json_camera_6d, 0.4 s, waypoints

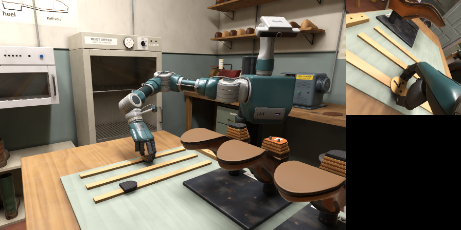R -104 163 871, -1 98 22, 57 19 -80, 42, tips 15 18 124, 23 75 125, 6 75 125, -10 40 63, -21 39 57. Base. Camera 1208, 1 -97 -23
{"arm": {"position": [-0.104, 0.163, 0.871], "rotation": [0.825, -0.115, 0.554, 0.565, 0.187, -0.804], "gripper": 0.042, "thumb": [0.015, 0.018, 0.124], "index": [0.023, 0.075, 0.125], "middle": [0.006, 0.075, 0.125], "ring": [-0.010, 0.040, 0.063], "little": [-0.021, 0.039, 0.057]}, "base": [0.000, 0.000, 0.000]}

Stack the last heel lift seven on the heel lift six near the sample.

{"arm": {"position": [-0.105, 0.155, 0.869], "rotation": [0.825, -0.115, 0.553, 0.565, 0.187, -0.804], "gripper": 0.026, "thumb": [0.016, 0.031, 0.122], "index": [0.023, 0.067, 0.124], "middle": [0.006, 0.068, 0.123], "ring": [-0.010, 0.040, 0.059], "little": [-0.021, 0.040, 0.054]}, "base": [0.000, 0.000, 0.000]}
